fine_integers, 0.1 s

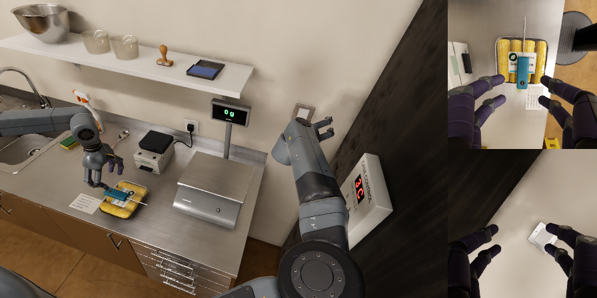R 885 -542 416, 90 -37 -24, 16 77 -61, 89, tips 22 -54 176, 22 54 176, -22 54 176, -22 -54 176. L 540 216 176, 0 0 -100, -100 0 0, 66, tips 22 42 175, 22 -43 175, -22 -42 175, -22 42 176. Camera 112 -382 938, 70 18 -69, 30 -95 6
88477,-54188,41562,-2770,18557,-7541,8899,2226,-5428,17621,2211,5391,17576,-2211,5439,17589,-2211,-5371,17600,54043,21603,17649,22247,-22151,13,6597,2211,4244,17527,2211,-4273,17544,-2211,-4231,17548,-2211,4232,17560

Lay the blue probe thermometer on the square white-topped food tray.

done
